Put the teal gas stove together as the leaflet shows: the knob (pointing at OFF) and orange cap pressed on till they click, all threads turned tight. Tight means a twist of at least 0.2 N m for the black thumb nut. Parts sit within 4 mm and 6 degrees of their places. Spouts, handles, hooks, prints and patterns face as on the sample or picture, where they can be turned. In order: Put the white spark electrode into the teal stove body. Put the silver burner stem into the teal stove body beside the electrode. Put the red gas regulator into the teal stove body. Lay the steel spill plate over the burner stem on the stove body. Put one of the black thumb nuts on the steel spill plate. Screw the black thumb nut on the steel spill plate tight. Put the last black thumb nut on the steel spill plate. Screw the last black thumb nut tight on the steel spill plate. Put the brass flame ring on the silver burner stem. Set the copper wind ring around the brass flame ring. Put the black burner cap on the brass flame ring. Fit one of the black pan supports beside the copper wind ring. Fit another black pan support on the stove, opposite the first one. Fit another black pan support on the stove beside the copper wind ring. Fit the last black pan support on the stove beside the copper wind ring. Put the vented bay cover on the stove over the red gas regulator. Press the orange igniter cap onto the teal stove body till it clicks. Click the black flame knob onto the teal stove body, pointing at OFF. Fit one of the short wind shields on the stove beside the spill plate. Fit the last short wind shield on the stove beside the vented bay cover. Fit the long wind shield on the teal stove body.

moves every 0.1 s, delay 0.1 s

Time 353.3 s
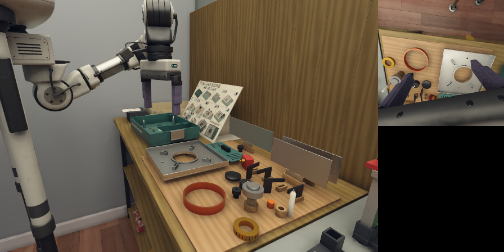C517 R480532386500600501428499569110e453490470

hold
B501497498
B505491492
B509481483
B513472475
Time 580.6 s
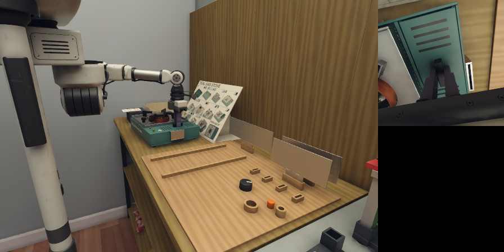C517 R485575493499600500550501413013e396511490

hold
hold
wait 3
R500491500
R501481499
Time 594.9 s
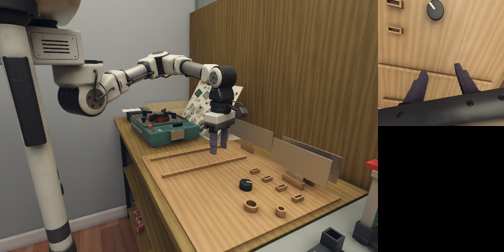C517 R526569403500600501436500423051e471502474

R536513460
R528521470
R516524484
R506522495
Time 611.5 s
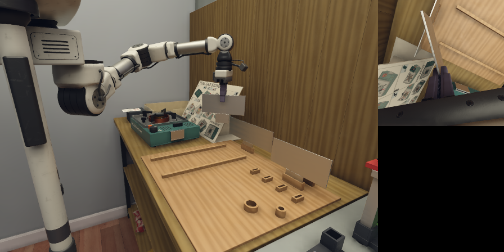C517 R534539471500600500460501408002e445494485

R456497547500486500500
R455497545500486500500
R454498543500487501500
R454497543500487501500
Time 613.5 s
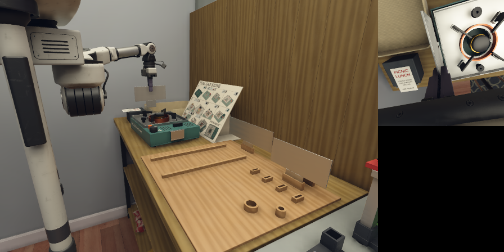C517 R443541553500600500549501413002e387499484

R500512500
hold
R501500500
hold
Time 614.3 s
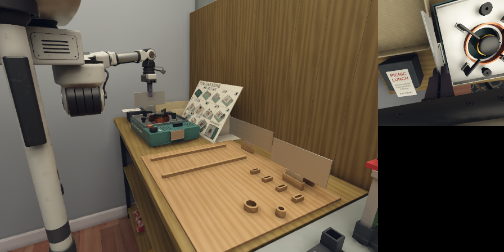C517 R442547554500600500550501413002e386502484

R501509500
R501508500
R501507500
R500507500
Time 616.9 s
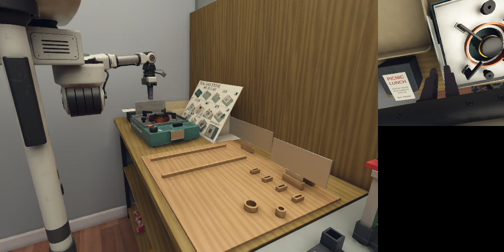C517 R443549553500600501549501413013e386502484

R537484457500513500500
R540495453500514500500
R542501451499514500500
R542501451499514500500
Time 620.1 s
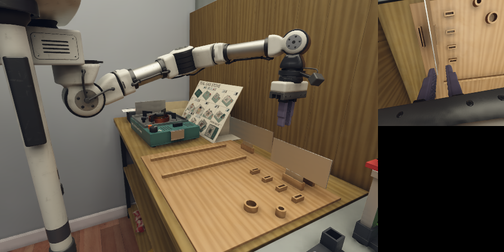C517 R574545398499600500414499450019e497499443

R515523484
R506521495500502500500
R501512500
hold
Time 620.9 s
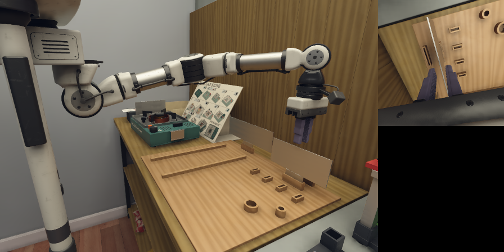C517 R581555389500600500410500457019e503505433

R499520500
R499521500
R499520500
R499516500
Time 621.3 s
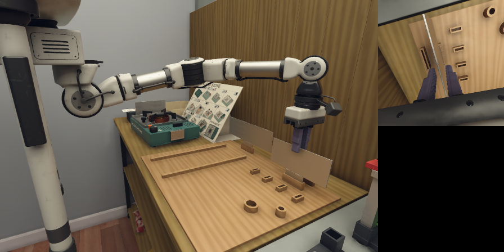C517 R581562389500600500410500457019e503508435

R500510500
hold
hold
R500499500500500500481
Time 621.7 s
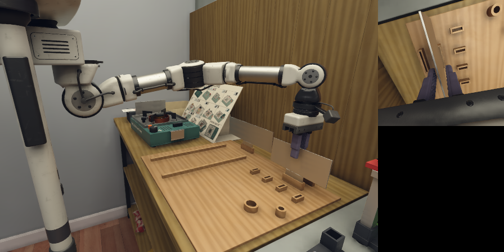C517 R581566389500600500410500457019e503510436

hold
R500500500
hold
hold
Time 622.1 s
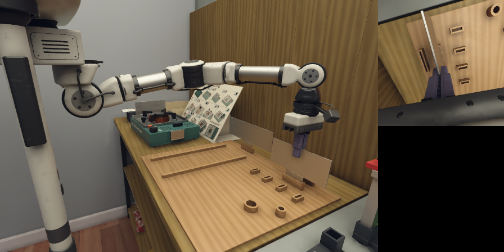C517 R581566389500600500410500457002e503510436

hold
R500492500
R500481500
R499464501500499499500
R496453505500497499500
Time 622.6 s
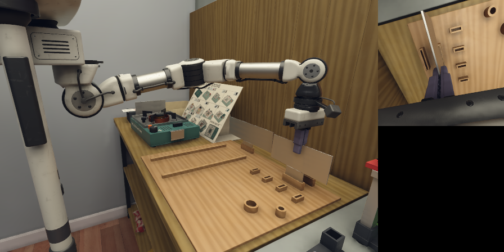C517 R581561389500600500410500457002e503509435

R482458518500490500500
R466471532500483500500
R455484542500478500500
R452490545500477501500
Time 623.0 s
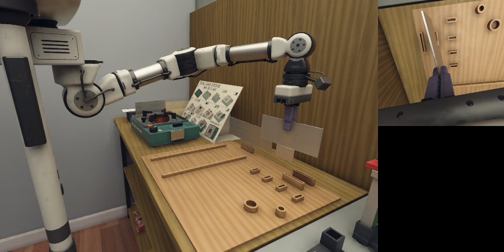C517 R571546398501600500418501443002e497500443

R451494545500476501500
R451495544499476501500
R450496545499475501500e451500546
R450495545500475501500e450503542
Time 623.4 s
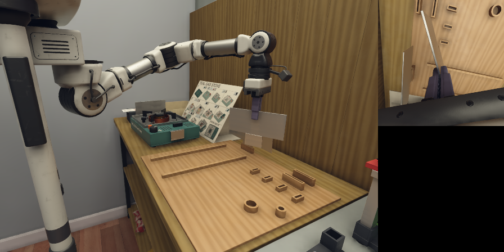C517 R552544416501600500442500419002e479494464

R451495546500476501500
R451495545500476501500
R450495545500475500500
R450495546500475500500
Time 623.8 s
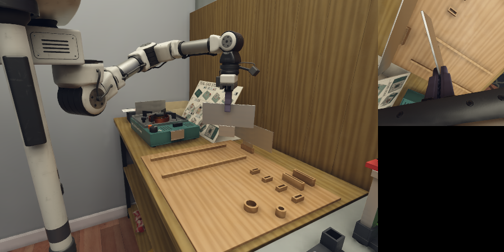C517 R532542435500600500472501404002e457493479

R451495546500476501500
R451496545499476501500
R451496545500476500500
R451495546500476500500
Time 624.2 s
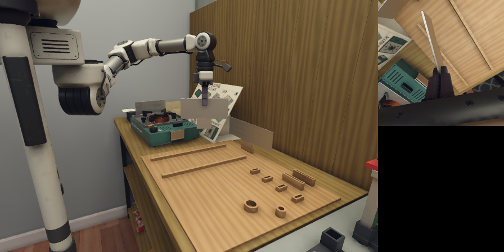C517 R512540453500600500506500400002e432491486

R451495545500476501500
R452497544500476501500
R458505538500479501500
R467513531500483500500
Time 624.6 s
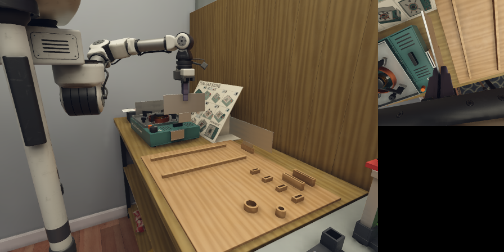C517 R493539471500600500539500408002e406490486

R481520517500491500500
R493520506
R500513500
hold
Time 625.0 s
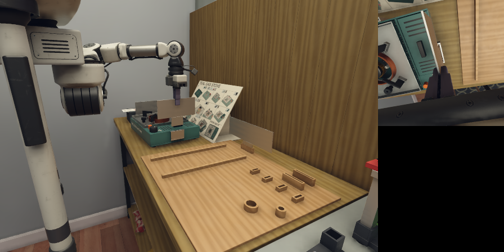C517 R486546477500600500549500413002e396493485

hold
hold
R500504500
R499508500
R499510500
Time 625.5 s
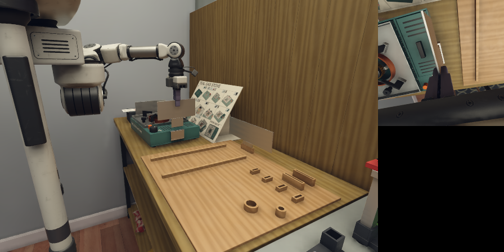C517 R486547477500600500549500413002e396494485

R499509500
R499509500
R499508500
hold
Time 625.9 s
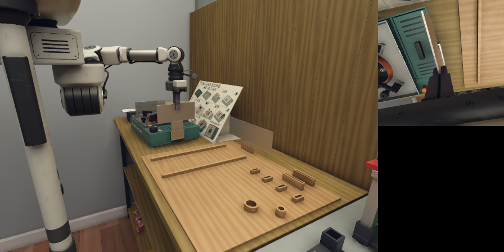C517 R485551477500600500549500413002e395496486

hold
R501500500
hold
R500501500
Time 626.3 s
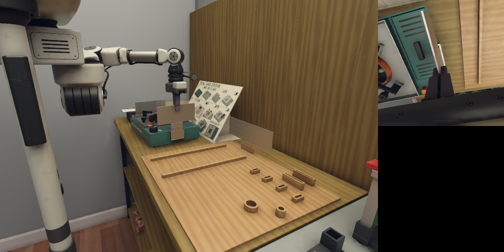C517 R485552477500600500549500413002e395496486

R500505499
R500510499
R500514500
R500515500
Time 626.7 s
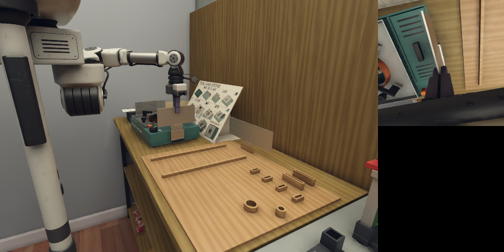C517 R485555477500600501549501413002e395497486

R500514500
R500513499500500500511
R500508500
hold
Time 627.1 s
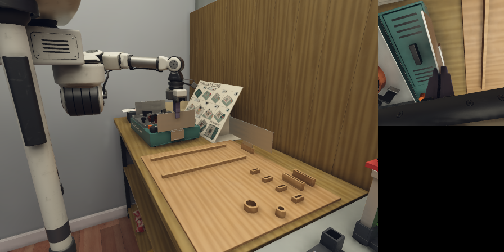C517 R485561477500600501549501413002e395499487

hold
hold
hold
R500492500
R500482500
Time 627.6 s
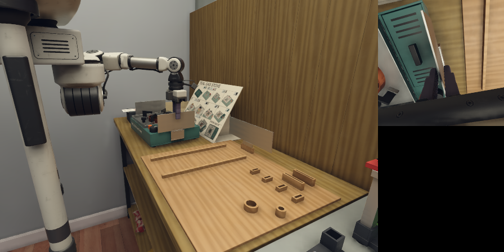C517 R485561477500600500549500413013e395500487

R501468500500499500500
R505458499500497500506
R519459495500489500500e522488501
R535469489500480501500e540495507
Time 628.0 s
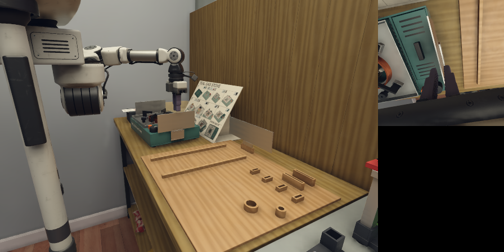C517 R486550477500600500551500414013e396495485

R550486485500473501500e555498509
R557497483500469500500e561500507
R560503481500466500500e562499502
R560505481500466500500e563502498
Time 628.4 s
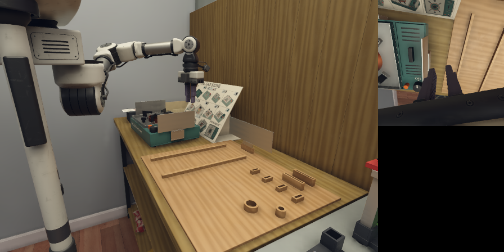C517 R504541472499600501577501436019e416493488

R561505482500466500500e563505494
R560505482500466500500e561503489
R560505482500466500500e559499483
R560504482500466499500
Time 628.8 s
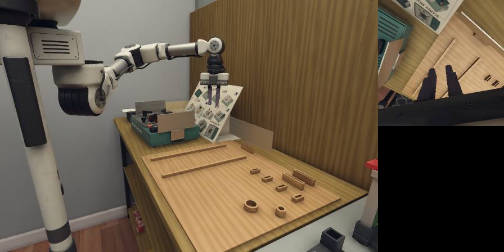C517 R528543464499600500598501479019e442494486

R560505483501466499500
R558506483501467499500
R549514486501473500500
R536521490500480500500
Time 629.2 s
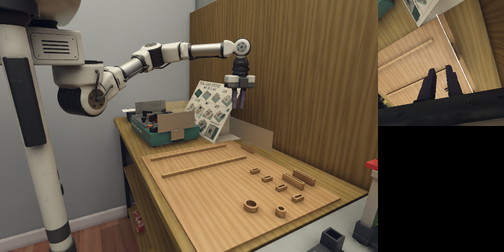C517 R552544457499600500597501526019e465494476

R519525496500489499500
R507521499
R500513500
hold
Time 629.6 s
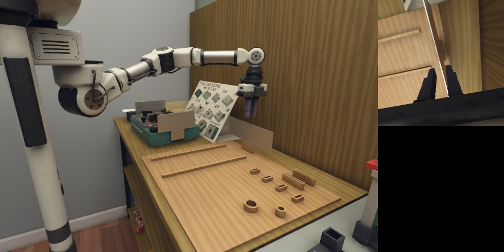C517 R562553454500600500590500544019e474498471

R500501501
hold
R500501501
R500507500
R500514500
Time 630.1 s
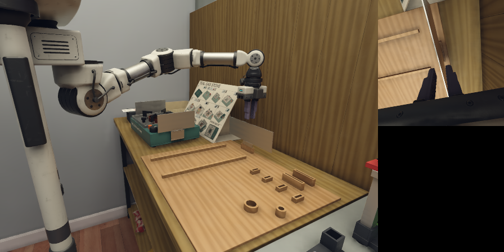C517 R562554454500600500590500543019e473499472

R501520500
R501522501
R501521500
R500518500
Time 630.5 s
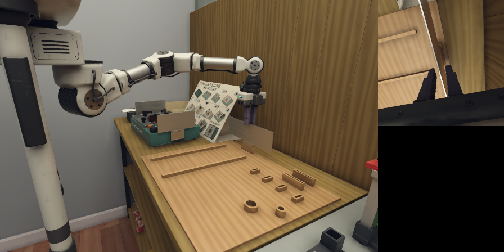C517 R562561454500600500590500543019e474502472

R500511500
hold
hold
R500499500500500500481
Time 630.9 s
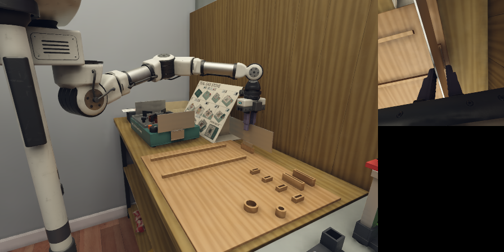C517 R563566454500600500590500543019e474504473

hold
hold
hold
hold
hold
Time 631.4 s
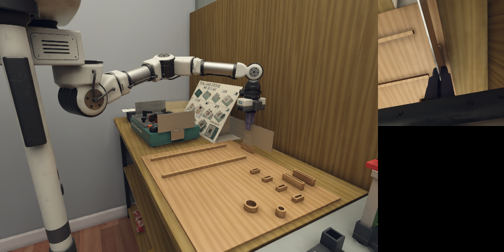C517 R563566455500600500590500543003e474504473

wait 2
R500492499
R500483500
R500468500
R499457501
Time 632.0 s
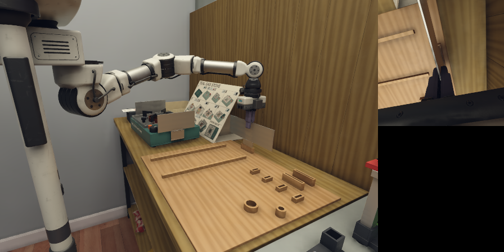C517 R563563454500600500590500543002e474502473

R499446502
R496442506
R487447516500499500500
R476457528
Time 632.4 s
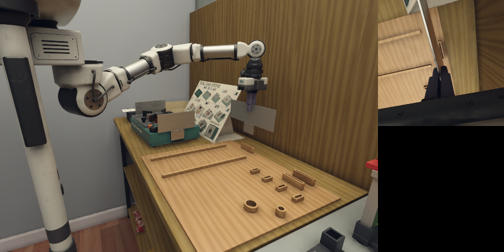C517 R562543455500600500590500543002e473494470

R466475538
R461491543500499501500
R459502546
R459504547500499500500e459504522
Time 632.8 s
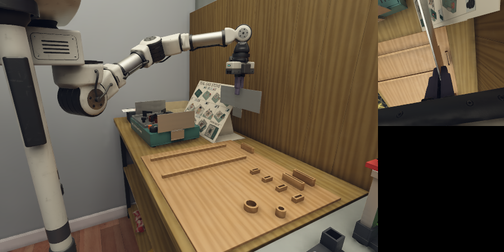C517 R550531469500600500590500544002e460488475

R459505546500498500500
R459505546
R460505546
R459504546500499500500
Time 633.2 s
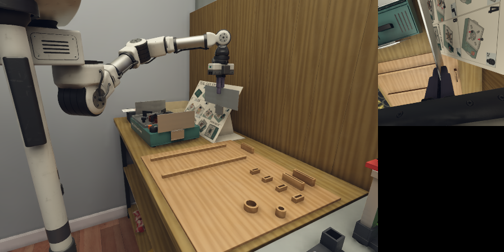C517 R533533488500600500589500546002e444489483

R459505546
R459505546500499500500
R460505546500499500500
R459505546500498500500
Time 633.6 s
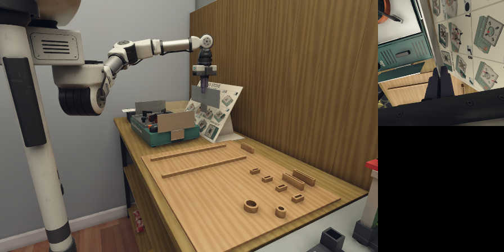C517 R516535507500600500588500547002e429491487

R459505546
R460507544
R467514537500499501500
R475521527
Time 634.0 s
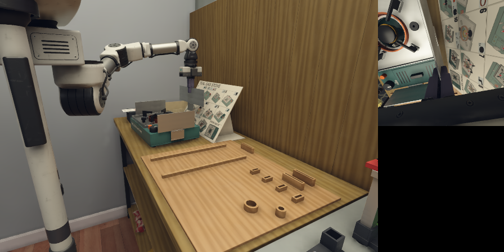C517 R500537525500600499587500549002e419494488

R487523514
R496520505
R501512500
hold
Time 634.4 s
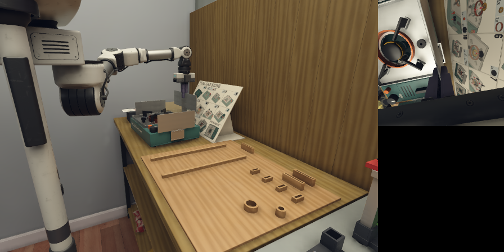C517 R493546533499600499587501549002e415498490

hold
hold
R500503499
R501507499
R501509499500500499500
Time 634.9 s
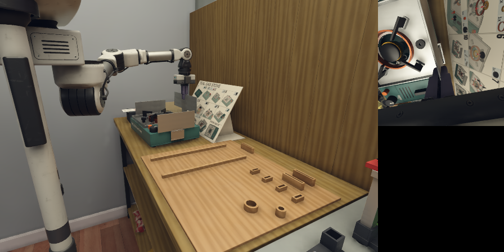C517 R494547533499600499587501549002e415499490

R501508500
R500507500
R500506500
R500504500
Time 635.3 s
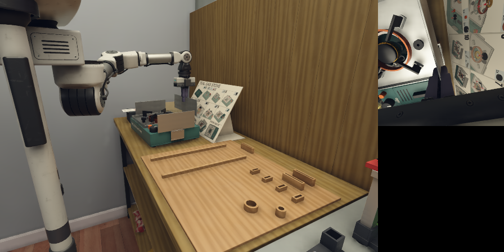C517 R494551533500600499587500549002e414500490

hold
hold
hold
R500505500
R500510499
